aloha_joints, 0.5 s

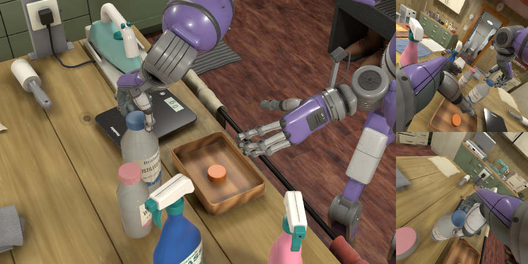R joints 123 32 -121 47 81 -96 115, 598 -416 203, -1 0 -100, -23 -97 0, 55, tips 15 13 124, 23 82 125, 6 83 125, -10 41 63. L joints 89 16 -85 107 8 -53 143, 497 -203 224, 15 -90 -42, -99 -16 -1, 96, tips 15 12 123, 21 -103 125, 4 -106 126, -13 -106 122. Torso joints 478. Camera 1203 179 917, -60 -44 -67, -58 81 -2
[1.551, 0.273, -1.490, 1.869, 0.146, -0.934, 2.491, 1.00, 0.015, 0.012, 0.123, 0.021, -0.103, 0.125, 0.004, -0.106, 0.126, -0.013, -0.106, 0.122, 2.146, 0.555, -2.116, 0.824, 1.415, -1.680, 1.999, 0.57, 0.015, 0.013, 0.124, 0.023, 0.082, 0.125, 0.006, 0.083, 0.125, -0.010, 0.041, 0.063, 0.478]

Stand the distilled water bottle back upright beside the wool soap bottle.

[1.551, 0.272, -1.490, 1.868, 0.147, -0.933, 2.490, 0.99, 0.015, 0.012, 0.123, 0.021, -0.106, 0.124, 0.004, -0.106, 0.125, -0.013, -0.107, 0.122, 2.236, 0.539, -2.082, 0.781, 1.399, -1.777, 1.912, 0.65, 0.015, 0.008, 0.124, 0.023, 0.085, 0.125, 0.006, 0.085, 0.125, -0.010, 0.040, 0.066, 0.478]
